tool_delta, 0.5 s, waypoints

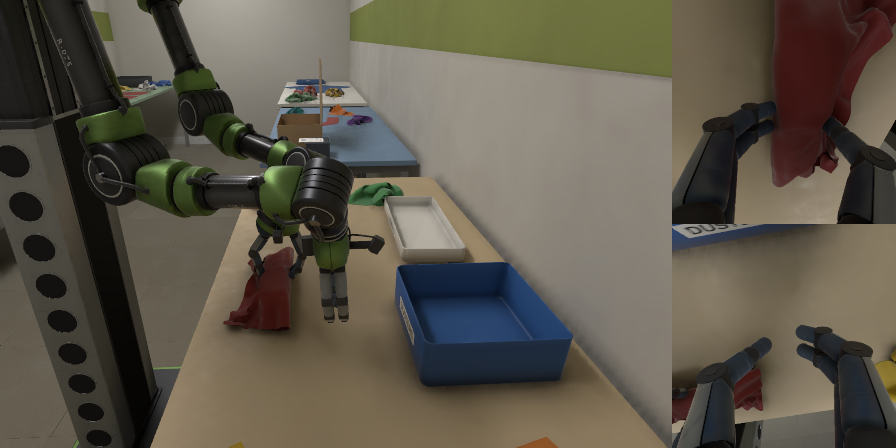R 1 422 607, 8 100 -5, -1 -5 -100, 26, tips 0 -22 145, 12 21 146, -12 21 147. L -113 466 809, 6 100 0, -100 6 -2, 50, tips 0 50 145, 12 -17 147, -12 -17 147. Base. Camera 524, 0 40 91, 100 0 0

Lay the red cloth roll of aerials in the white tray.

R497503496501501502499t500500500i500500500m500500500 L493456448522500500485t500488500i500508497m500509497 B500500500
